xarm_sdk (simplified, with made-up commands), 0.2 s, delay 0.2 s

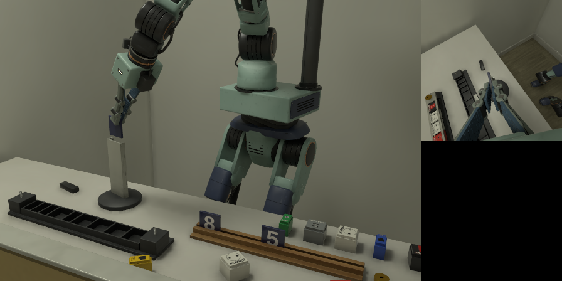R 546 -73 247, -1 -55 -84, -100 4 -1, 5. Base. Camera 1156 740 515, -73 -61 -32, -64 77 0
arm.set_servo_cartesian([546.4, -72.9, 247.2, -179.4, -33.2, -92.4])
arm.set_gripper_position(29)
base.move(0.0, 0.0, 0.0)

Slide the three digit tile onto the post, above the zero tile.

arm.set_servo_cartesian([546.8, -76.2, 246.6, -179.2, -33.1, -93.5])
arm.set_gripper_position(0)
base.move(-0.1, -0.1, 0.0)
